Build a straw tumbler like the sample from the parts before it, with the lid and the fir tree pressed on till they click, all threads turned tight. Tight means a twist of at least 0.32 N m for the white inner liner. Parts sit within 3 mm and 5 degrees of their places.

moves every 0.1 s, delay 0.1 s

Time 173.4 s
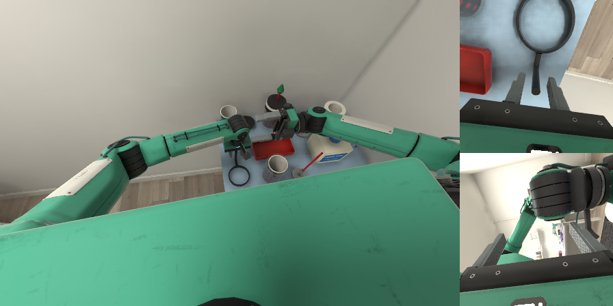C562 R518618334402500482500600500109e642592287 L506684344500600500402500481038e423614304

hold
hold
L499499499500500500462
hold
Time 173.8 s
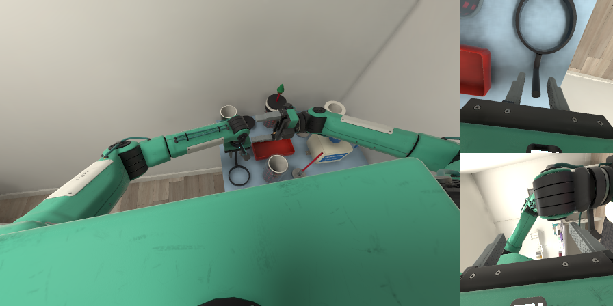C562 R518618334402500482500600500109e641592288 L506684344500600500402500481034e423614304

hold
hold
L499494499500500498500e496495503
L497486499501500496500e488494502
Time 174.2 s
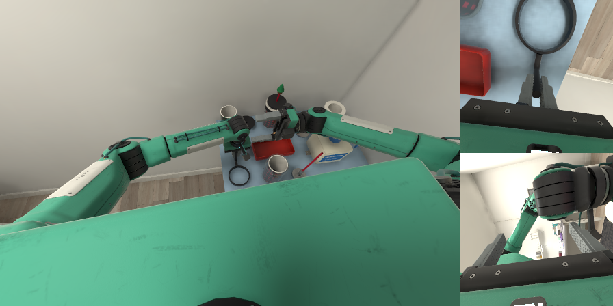C562 R518618334402500482500600500109e641592287 L506684344500600500402500481012e423614304

L490476500502500489500
L481468500504500480500
L474463501505500472500
L473461501506500468500
